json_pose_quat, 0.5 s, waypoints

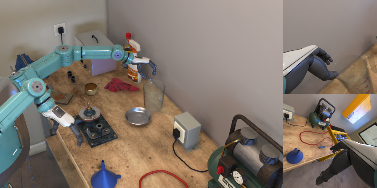R 472 24 361, 0 0 -100, 100 0 0, 96, tips 15 -12 123, 21 106 124, 4 106 125. L 480 774 190, 43 4 -90, -67 -66 -35, 36, tips 15 -21 124, 21 -72 125, 4 -72 125. Camera 1099 -719 1269, -33 73 -60, 91 42 2
{"right": {"position": [0.472, 0.024, 0.361], "rotation": [0.000, -0.707, -0.707, 0.000], "gripper": 0.096, "thumb": [0.015, -0.012, 0.123], "index": [0.021, 0.106, 0.124], "middle": [0.004, 0.106, 0.125]}, "left": {"position": [0.480, 0.774, 0.190], "rotation": [0.111, -0.890, 0.398, -0.193], "gripper": 0.036, "thumb": [0.015, -0.021, 0.124], "index": [0.021, -0.072, 0.125], "middle": [0.004, -0.072, 0.125]}}

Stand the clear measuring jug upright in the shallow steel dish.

{"left": {"position": [0.473, 0.714, 0.191], "rotation": [0.163, -0.851, 0.490, -0.094]}}
